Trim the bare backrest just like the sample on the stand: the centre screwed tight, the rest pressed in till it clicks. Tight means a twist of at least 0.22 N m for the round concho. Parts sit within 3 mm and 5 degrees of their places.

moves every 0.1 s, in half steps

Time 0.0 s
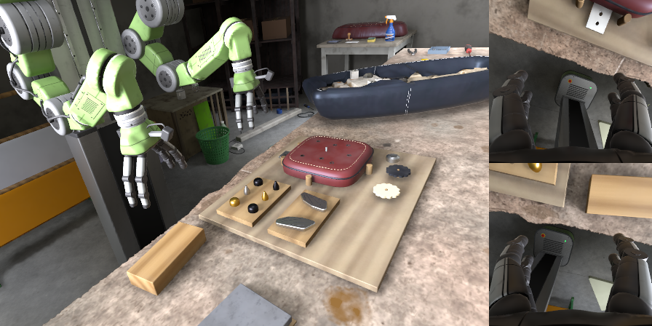C528 R440592407510599504461508408126t518426647i518574647m482574647r482426647e378558450 L496592494510599494467497406126t518574647i518426647m482426647r482574647e429560535

R498498501 L498498501
R499498498 L500498500500498500500
R501498496498502499500 L499498498498494501500
R504498493498504499500 L500496494496486501500
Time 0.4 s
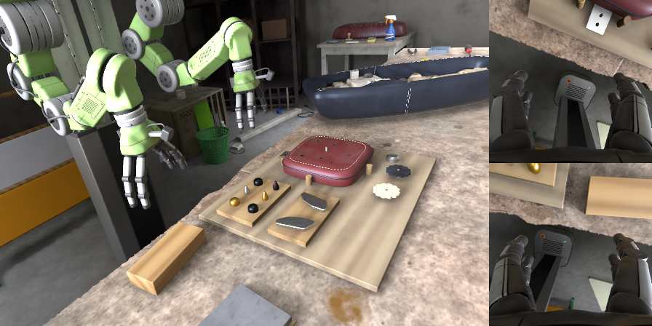C528 R440592406511599503460507409126t518426647i518574647m482574647r482426647e378558450 L496591493509599493470497405126t518574647i518426647m482426647r482574647e430560535

R507496488498504499500 L503494489496480501500
R508496483496506499500 L504492486494474502500
R509496481493506498500 L505492482494468500500
R510494476493508498500e510498491 L505492482494466500500
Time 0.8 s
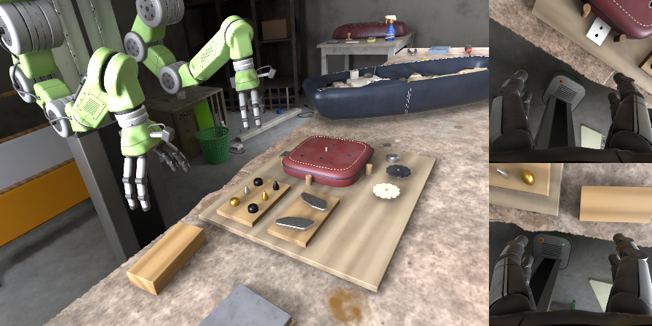C528 R442591402512599499456504410126t518426647i518574647m482574647r482426647e380559448 L497590490511599492491493401126t518574647i518426647m482426647r482574647e432561533

R512492470493510498500e513494488 L505490482492464502500
R508494462493510496500 L507490481490464503500e512498492
R504492455491510496500 L507490481492466502500
R497490453491512496500 L507490481492466502500
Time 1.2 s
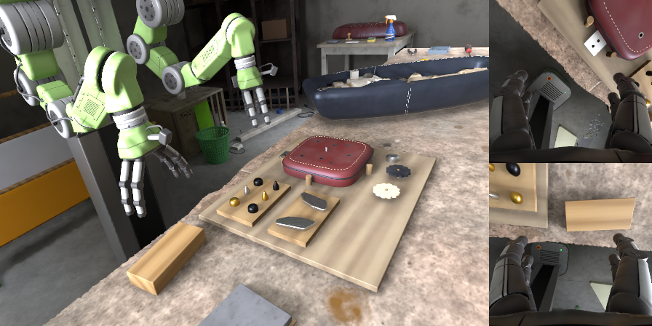C528 R444590395513599494450501413126t518426647i518574647m482574647r482426647e383559445 L499588486511599489514488402126t518574647i518426647m482426647r482574647e435561531

R491492453490512494500 L507490481492464502500
R485494454490512494500e496502495 L508492483492464502500e516502489
R479494454490512494500e493498498 L510492483490464503500e514498490
R473494458490512494500 L510492483491464505500e514496492
